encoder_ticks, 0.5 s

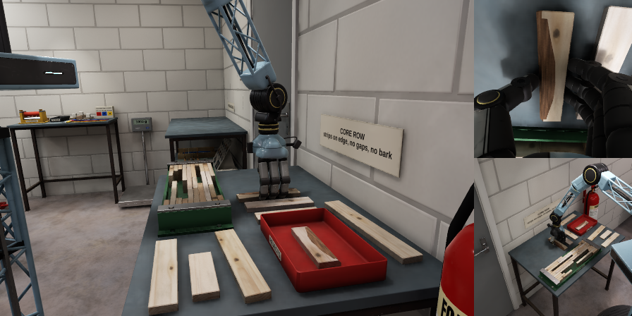R joints -22 68 12 85 -24 31 111, 695 369 25, 0 -1 -100, 45 -89 1, 41, tips 0 -34 175, 30 30 178, 0 30 178, -30 30 178. Torso joints 708. Camera 855 -524 336, -27 94 -22, 96 27 -3
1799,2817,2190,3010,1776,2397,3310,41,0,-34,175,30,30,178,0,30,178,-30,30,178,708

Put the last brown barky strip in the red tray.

1852,2740,2231,3055,1747,2438,3224,26,0,-26,174,30,28,177,0,26,177,-30,26,177,709
